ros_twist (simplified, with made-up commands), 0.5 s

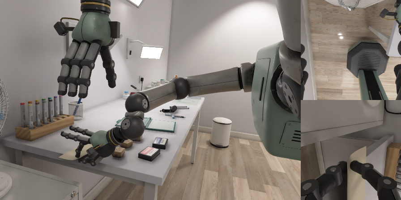R 677 72 22, 81 4 -58, 58 3 81, 0, tips 0 -12 145, 23 98 134, 0 6 148, -23 103 129. L 500 257 313, 0 0 -100, 0 -100 0, 126, tips 0 76 145, 23 -74 147, 0 -74 147, -23 -74 147. Camera 241 651 376, 30 -93 -19, -94 -32 6

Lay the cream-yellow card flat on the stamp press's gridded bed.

right_twist: {linear: {x: -0.004, y: -0.010, z: 0.059}, angular: {x: 0.00, y: 0.00, z: 0.00}}
right_gripper: {position: 0.000}
right_thumb: {thumb_x: 0.000, thumb_y: 0.007, thumb_z: -0.004}
right_index: {index_x: 0.000, index_y: -0.005, index_z: 0.005}
right_middle: {middle_x: 0.000, middle_y: -0.013, middle_z: -0.007}
right_ring: {ring_x: 0.000, ring_y: -0.009, ring_z: 0.007}
left_twist: {linear: {x: 0.000, y: 0.000, z: 0.000}, angular: {x: 0.00, y: 0.00, z: 0.00}}
left_gripper: {position: 0.126}
left_thumb: {thumb_x: 0.000, thumb_y: 0.000, thumb_z: 0.000}
left_index: {index_x: 0.000, index_y: 0.000, index_z: 0.000}
left_middle: {middle_x: 0.000, middle_y: 0.000, middle_z: 0.000}
left_ring: {ring_x: 0.000, ring_y: 0.000, ring_z: 0.000}
